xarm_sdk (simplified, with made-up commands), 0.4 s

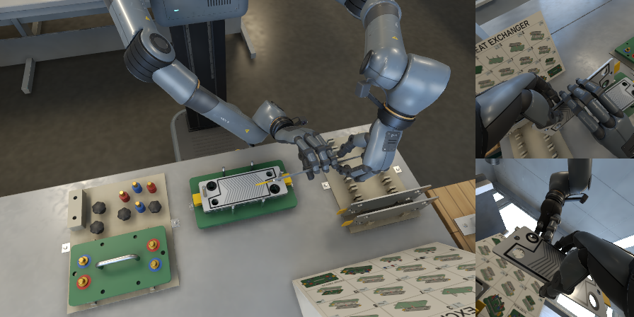R 664 168 197, 94 12 -31, 30 10 95, 83, tips 17 -1 124, 28 100 125, 6 97 124, -17 98 121. L 674 214 236, -38 -25 -89, -92 15 36, 16, tips 17 -31 123, 25 -64 125, 6 -63 124, -13 -40 65. Base. Camera 942 -108 803, -50 14 -86, 24 97 2
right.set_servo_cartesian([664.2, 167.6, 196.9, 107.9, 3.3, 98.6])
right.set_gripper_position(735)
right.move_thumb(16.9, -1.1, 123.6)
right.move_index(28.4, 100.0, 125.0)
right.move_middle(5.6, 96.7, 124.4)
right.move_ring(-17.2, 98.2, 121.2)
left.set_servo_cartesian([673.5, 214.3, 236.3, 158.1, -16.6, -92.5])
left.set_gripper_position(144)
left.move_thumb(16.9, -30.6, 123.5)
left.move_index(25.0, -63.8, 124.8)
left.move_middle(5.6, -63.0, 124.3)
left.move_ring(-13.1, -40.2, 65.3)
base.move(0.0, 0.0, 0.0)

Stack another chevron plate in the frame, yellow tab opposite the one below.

right.set_servo_cartesian([664.1, 167.6, 197.3, 107.9, 3.3, 98.6])
right.set_gripper_position(602)
right.move_thumb(17.3, 12.9, 124.9)
right.move_index(27.5, 90.7, 126.8)
right.move_middle(5.6, 91.7, 124.4)
right.move_ring(-17.3, 95.3, 121.8)
left.set_servo_cartesian([682.9, 223.5, 254.7, 158.5, -16.4, -92.1])
left.set_gripper_position(146)
left.move_thumb(17.0, -30.5, 123.5)
left.move_index(25.0, -63.0, 124.8)
left.move_middle(5.6, -63.6, 124.2)
left.move_ring(-13.1, -40.3, 66.7)
base.move(0.0, 0.1, 0.0)
